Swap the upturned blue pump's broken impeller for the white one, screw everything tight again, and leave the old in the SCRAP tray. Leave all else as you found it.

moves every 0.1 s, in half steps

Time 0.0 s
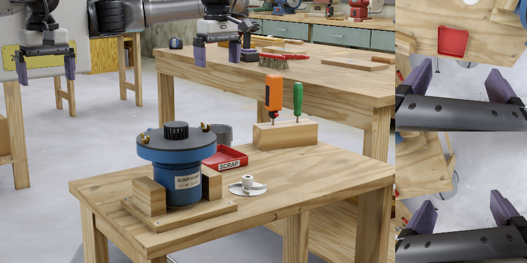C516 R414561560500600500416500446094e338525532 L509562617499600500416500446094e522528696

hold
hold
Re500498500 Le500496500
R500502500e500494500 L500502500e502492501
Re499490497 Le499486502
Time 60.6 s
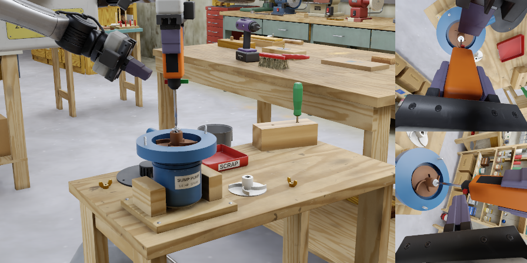C516 R471558558586550488549413494000e370502520 L485545556500600500508500600042e523511627

L501480498500442500500
L501486498500420500500e501488503
L500492500499406502500e501486503
L500494500499398502500
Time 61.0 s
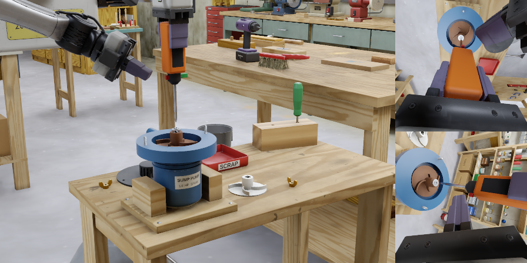C516 R471558558586550488549413494000e370502520 L485542556500600500445500583042e523509627

L500494500500394500500
L501496498500394500500
L501496498500396500500
L500496500500396500500e501488503
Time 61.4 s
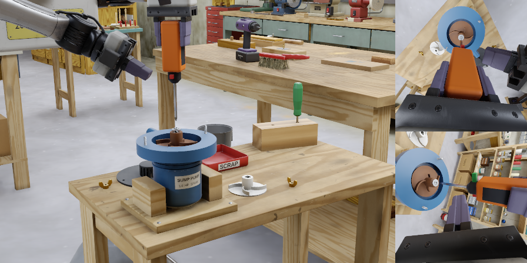C516 R471558558586550488549413494000e370502520 L485541556500600501404500527042e522508627

L500496500499396502500
L500494500497396501500
L500494500500394500500
L500494500500394500500
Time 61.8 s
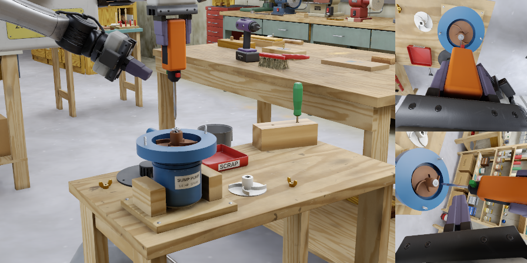C516 R471558558586550488549413494000e370502520 L485540556500600500419500441042e523507627

L501496498500396500500e501492503
L501496498499404502500
L500496500499416502500
L500496500500438500500
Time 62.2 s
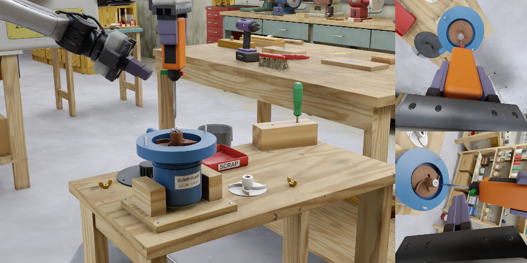C516 R471558558586550488549413494000e370502520 L485540556499600500474500403042e523506627

L500498500500460500500
L500498500500480500500e501492503
hold
hold
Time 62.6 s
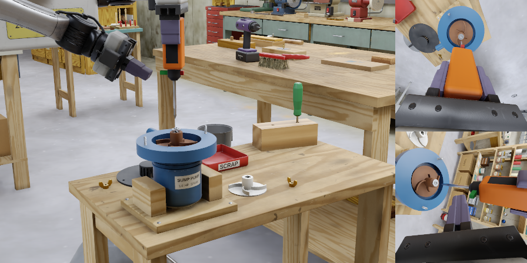C516 R471558558586550489549413494000e370502520 L485540556500600500487500401042e522505627

hold
R505500498
R513500498
R520500497
R524500497
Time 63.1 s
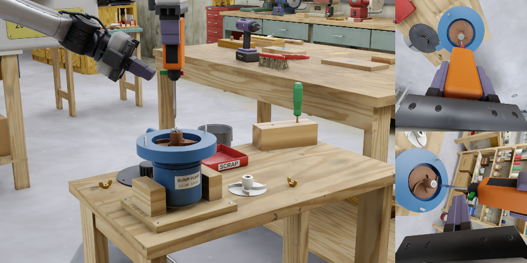C516 R474558557586550489549413494000e372502520 L485540556500600500487500401042e522505627

R524498497
R520498497
R513500498
R508500498
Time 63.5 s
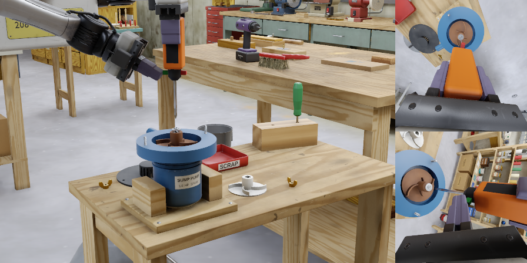C516 R478558557586550488549413494000e375502522 L485540556500600500487500401042e522505627

R497500501
R487500502
R476500503
R469500504
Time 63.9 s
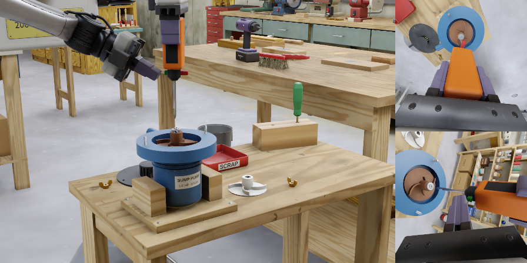C516 R476558557586550488549413494000e373502521 L485540556500600500487500401042e522505627

R474500502e484492496
R481500501e487492495
hold
hold
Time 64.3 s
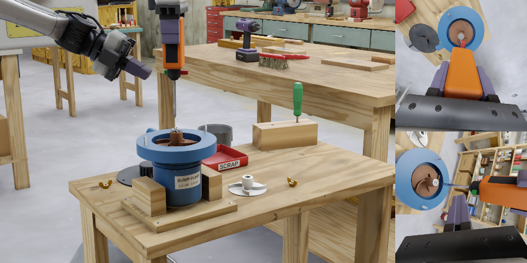C516 R471558558586550489549413494000e370502520 L485540556500600500487500401042e523504627

hold
R500500500
L502496501
L508498511500502500500
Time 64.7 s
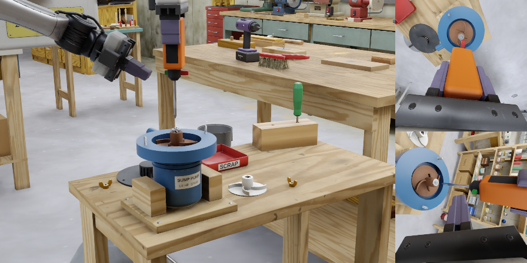C516 R471558558586550488549413494000e370502520 L485540556500600500486500401042e523504627

R500500500501500503536 L516498525500506500500
R507506499502500513500 L527498546500512500500
R514516499504500522500 L537498563500516500500
R521524500504500534500e558422540 L541498567500518500500
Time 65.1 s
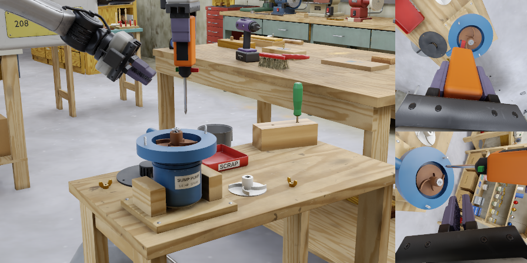C516 R473561557579560490560420492013e374496522 L491540567500600500477500403042e527505637

R522532498505500546500e583390570 L537498566500518500500
R522530498506500548500e596384595 L534498559500514500500
R518520496504500539500e584404597 L526498544501510498500
R513516498504502530500e568432589 L519498533503508499500
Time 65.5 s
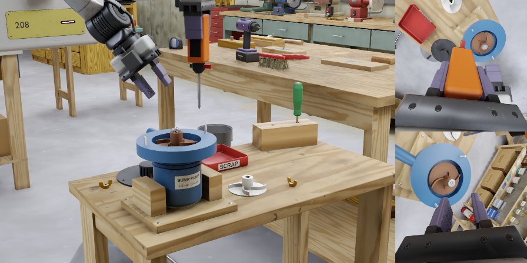C516 R477566557557582493581443490036e392474540 L498540579500600500467500406042e531507651

R510514494504502527500e555460571 L514498525502508501500
R513514498502502526500 L516498525500508500500
R513514500503500524500 L516498525500506500500
R511516501505500525500 L514500525500506500500
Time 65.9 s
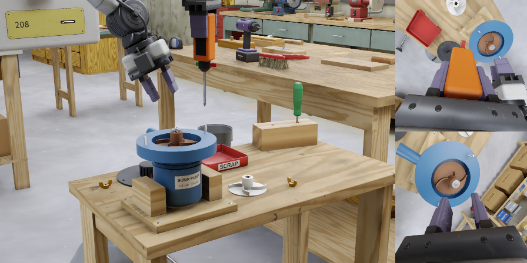C516 R480569557543590494590457488036e401472548 L501540584500600500462500407042e533507658

R511520497505500532500 L519502533500508500500
R520532497507500547500 L535506557500516500500
R525540500507500554500e551608507 L549510581500522500500
R518538505507500542500e542596511 L554518590500522500500
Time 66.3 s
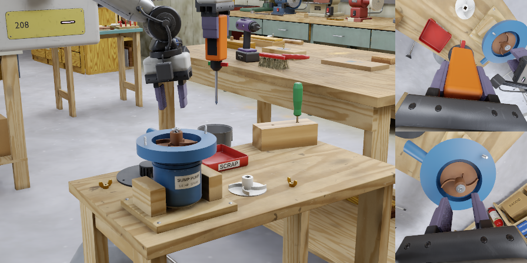C516 R485576556507600499599493487036e408491546 L510542599500600500450500413042e534509672

R506532501503500524500e526570507 L550524588500522500500
R501522494e510544499 L547526586501524498500
R502514496499500502500 L548526587501524498500
L551526587502524501500
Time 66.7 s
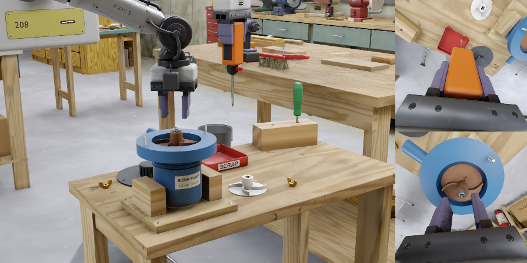C516 R485581556500600500599500487036e411501546 L520549618500600500435500424042e531511696

L551524587502524501500
L551524587500524500500
L551524587501524498500
L550526588501524498500
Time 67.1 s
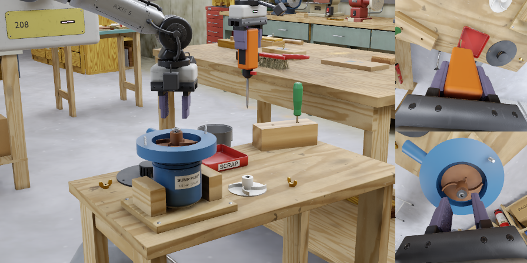C516 R485581556500600500599500487036e411501546 L532554637500600500422500437042e523512716

R500500500 L550524588500524500500
L551524587500524500500e456500565
Re498500499 L551526587503522499500e458502557
L548526587503522499500e459500551
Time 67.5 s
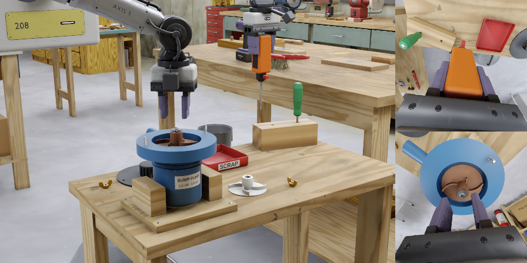C516 R485580556500600500599500487036e411502546 L543561657500600500413500451042e513511731

L548524583500524500500
L545526577500522500500
L535526562501516498500
L524528540501512498500
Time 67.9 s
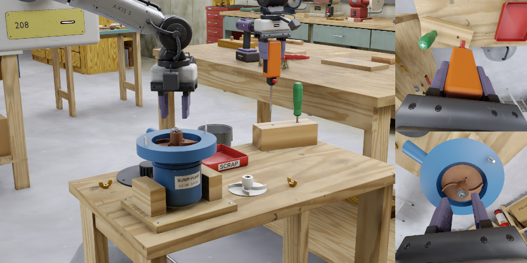C516 R485581556500600500599500487036e411502546 L551567672500600500407500464042e506510738

L514526521
L505516507500502500500
L502508501
L500502500
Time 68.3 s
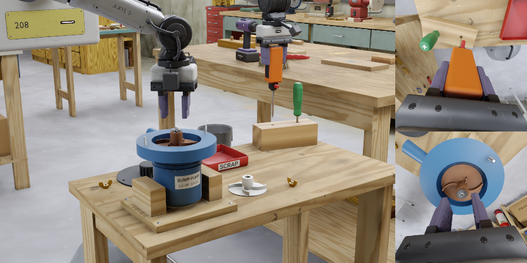C516 R485581556500600500599500487036e411501546 L552571674500600500406500466042e505510739

hold
hold
R502504501 L501502498
R503510499e500520496 L501508498
R503518499e498526495 L501518498e502506496
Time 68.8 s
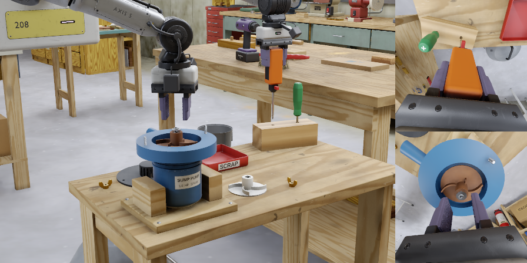C516 R485582556500600500599500487036e411503546 L552572674500600500406500466042e506510739

R501524498e499524497 L501526498
R501526498e501526498 L501534498
R503524499e504520502 L500542500
R502520501 L500550500
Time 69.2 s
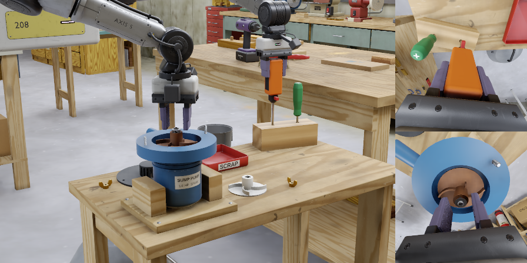C516 R485588555500600500599500487036e411509546 L553581673500600500406500466042e507511737

R500512500 L500554500
L500548500
L500536500
R500500500 L500522500
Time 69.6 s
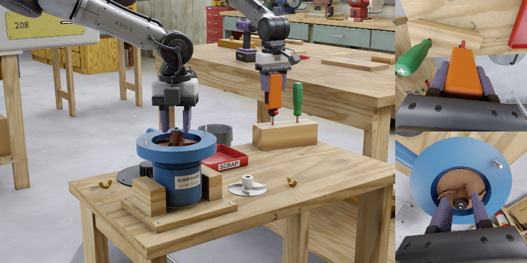C516 R485589555500600500599500487036e411510546 L553591673501600500406501466042e510511735

L500510500
L501502498
hold
hold
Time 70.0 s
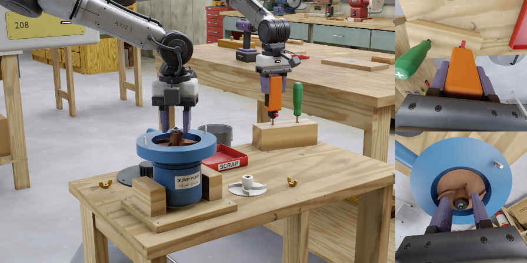C516 R485589555500600500599500487036e411510546 L553592673500600500406500466042e510511734

R502500501500500500464 L500500500499500502522
hold
R500500500
hold
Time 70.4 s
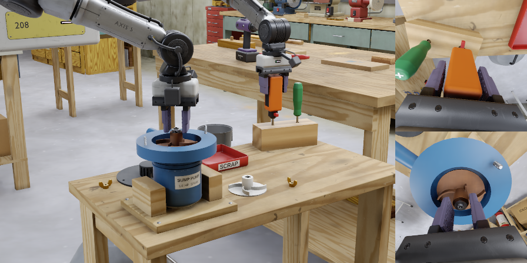C516 R485589555500600500599500487025e411510546 L553593673500600500406500466056e511511734

hold
hold
hold
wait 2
R500496500
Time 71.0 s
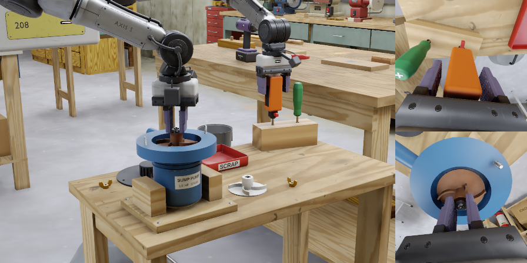C516 R485589555500600500599500487019e411510546 L553593673499600500406500466064e510511734

R500494500
hold
R500498500
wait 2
R500494500 L500492500
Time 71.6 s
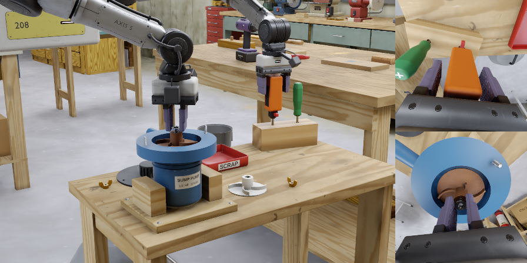C516 R485588555500600500599500487019e411509546 L553592673499600500406500466064e510511734

R500490500 L500482500
R498482504 L500468500
R492476507 L498456499
R476476519 L497450494
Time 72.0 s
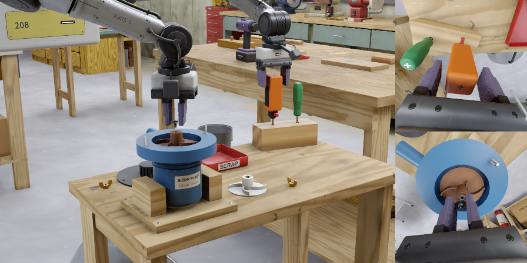C516 R484584556500600500599500487019e410506545 L552586673500600500406500466064e509511736

R457482534e480462482 L491448484500502500478
R437490550e474452481 L481454465e501506498
R421496562e471452482 L469464444
R414498567e474456486 L457474427500502500500
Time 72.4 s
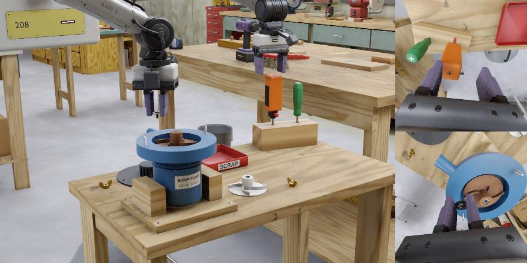C516 R472582567501600499599499487019e404496541 L548576666500600500406500467056e509511735

R413496569e478460490 L452480417
R413498569e485460499 L450486412500502500500
R413500569 L449494409500504500500
R420498564 L449498409
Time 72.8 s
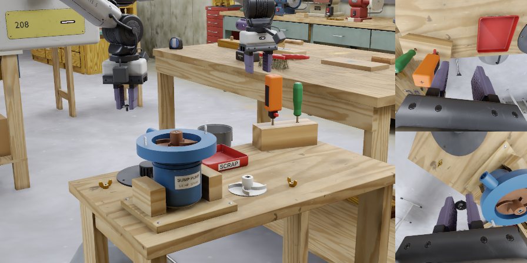C516 R452581582501600500599499487019e400487540 L537573647500600500405500469042e518513725

R428498557 L447500408500502500500
R448500542e503482511 L447500408500504500500
R468500526 L448500411
R486500513 L448500411497502501500
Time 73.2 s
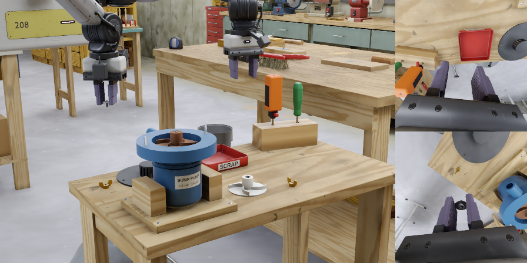C516 R440581591500600500599500487019e401483542 L526572627500600501404501471042e527515707

L449502409497502501500
L449504409500504500500e527506399
L446506410e522502396
L448506411499502502500
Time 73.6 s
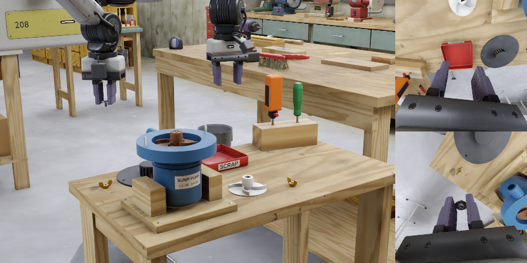C516 R440581592500600500599500487019e401483542 L516573609500600501404501473042e533516685

L448508411499502502500
L448508411500504500500
L448508411
L448510411498504499500
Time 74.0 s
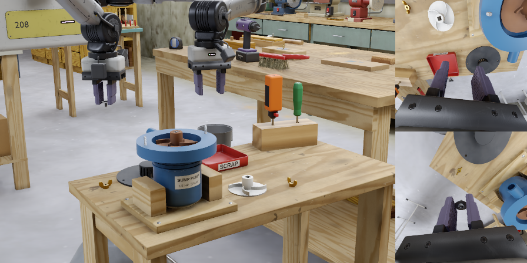C516 R440581592500600500599500487019e401483542 L503575587500600501403500475042e533519661

L448510411e482508399
L448508411499502502500e476502401
L450508412499502502500e470506404
L454512421500502500500
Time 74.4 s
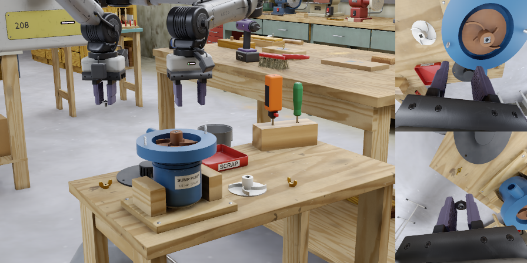C516 R440581592500600500599500487019e401483542 L491577567500600500403500477042e528521639

L463516434
L475520454498502499500
R500500500 L486522475
L496520491
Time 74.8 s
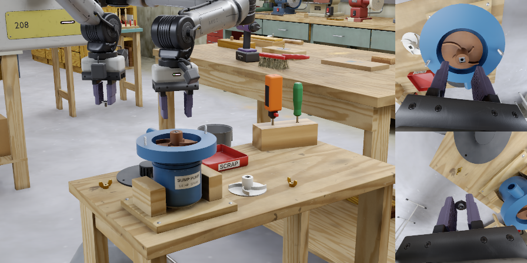C516 R440581592500600500599500487019e401483542 L485581556500600500402500478042e522524628

L498514499
L500506500
hold
hold
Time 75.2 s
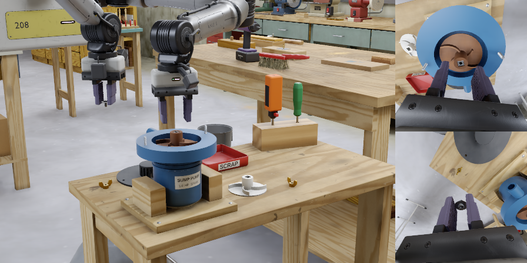C516 R440581592500600500599500487019e400483542 L485583556500600500402500478042e522525627

hold
L500506500
L500512500
L499522502
L502530501
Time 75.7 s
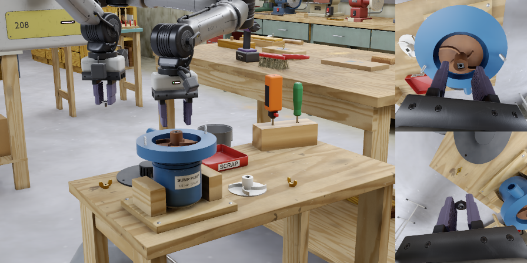C516 R440581592500600500599500487019e400483542 L485586556500600500402500478042e522527627

L502534501
L500532500
L500526500
L500516500
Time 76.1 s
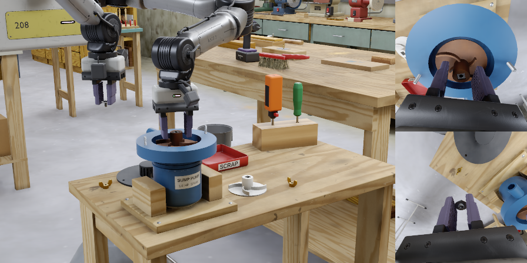C516 R440581592500600500599500487019e400483542 L485593556500600500402500478042e521530627

hold
hold
L498500499500500500460
L500500500500500500460
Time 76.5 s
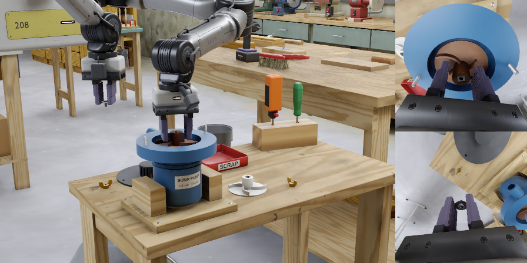C516 R440581592500600500599500487019e400483542 L485594556500600500402500478042e521531627

L500500500500500500460
hold
L500500500500500500462
hold
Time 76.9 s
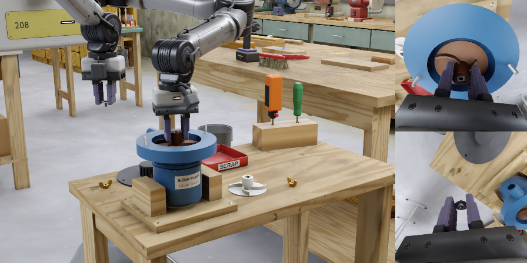C516 R440581592500600500599500487019e400483542 L485594556500600500402500478027e521531627

hold
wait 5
L500494500
L500484500
L500472500
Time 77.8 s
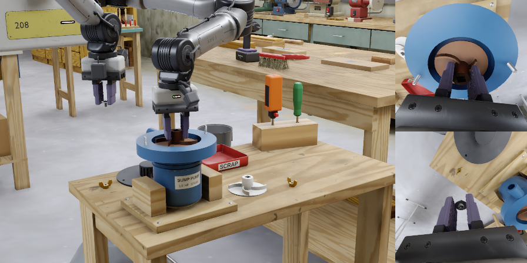C516 R440581592500600500599500487019e400483542 L485593556500600500402500478026e521530627

L500460500e504474497
L500452500
L502450505500502500500
L507456520500504500500
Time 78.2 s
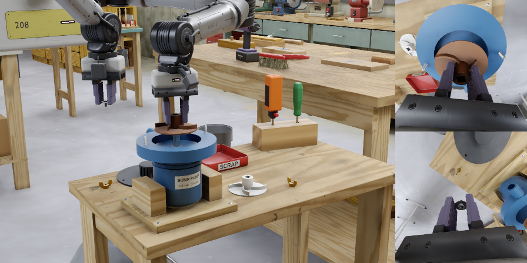C516 R440581592500600500599500487019e401483542 L485582556500600500402500479026e522524628

L512468541502506501500
L519480565502508501500
L524492586500512500500
L527498598500514500500
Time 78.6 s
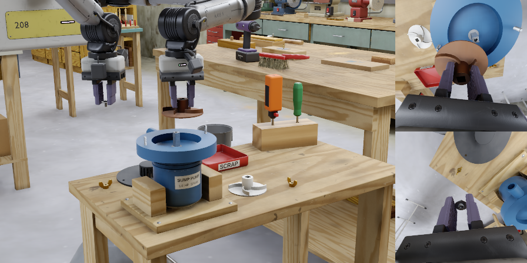C516 R440581592500600500599500487019e400483542 L489577570500600500401500485026e528522641

L529502602502514501500
L530506600502514501500e521492600
L528514599500516500500e514494601
L527530594500516500500e509498598
